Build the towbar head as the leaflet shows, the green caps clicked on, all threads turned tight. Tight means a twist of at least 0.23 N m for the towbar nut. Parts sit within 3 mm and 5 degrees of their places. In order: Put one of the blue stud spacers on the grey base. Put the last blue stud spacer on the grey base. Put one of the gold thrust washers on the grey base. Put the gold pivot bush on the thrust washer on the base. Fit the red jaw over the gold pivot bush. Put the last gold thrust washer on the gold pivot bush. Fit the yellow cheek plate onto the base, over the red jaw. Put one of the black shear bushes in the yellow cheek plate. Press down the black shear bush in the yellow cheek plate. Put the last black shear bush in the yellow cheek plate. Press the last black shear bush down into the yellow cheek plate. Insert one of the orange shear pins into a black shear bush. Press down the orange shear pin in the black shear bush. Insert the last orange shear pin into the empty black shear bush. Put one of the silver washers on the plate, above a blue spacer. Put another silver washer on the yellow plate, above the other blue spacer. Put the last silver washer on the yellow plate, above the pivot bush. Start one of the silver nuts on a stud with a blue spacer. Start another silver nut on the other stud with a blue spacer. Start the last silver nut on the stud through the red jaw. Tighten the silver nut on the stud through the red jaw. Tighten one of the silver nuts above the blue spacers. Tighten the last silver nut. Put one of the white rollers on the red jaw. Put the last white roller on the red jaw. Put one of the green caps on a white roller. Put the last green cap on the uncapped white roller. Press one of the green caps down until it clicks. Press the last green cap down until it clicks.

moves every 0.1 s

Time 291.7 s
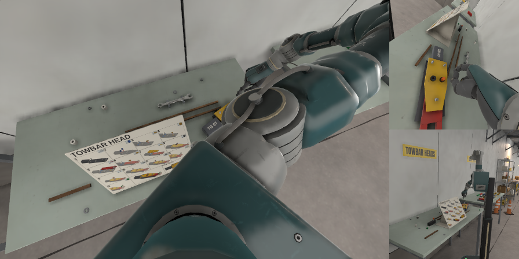C570 R571645360500600500402500479000t533578595i529609621m505540564r490537558l478538554e600536314 E451569

R485504503499493501500
R479506504499491501500
R472508504498489501500
R466510504497486501500
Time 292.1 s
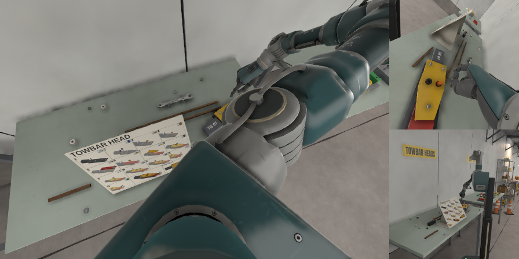C570 R561648361498600497406498465000t533578595i529609621m505540564r490537558l478538554e598540319 E451569

R461511504497484501500
R456512503498482502500
R452512502498480502500
R448513501497478502500
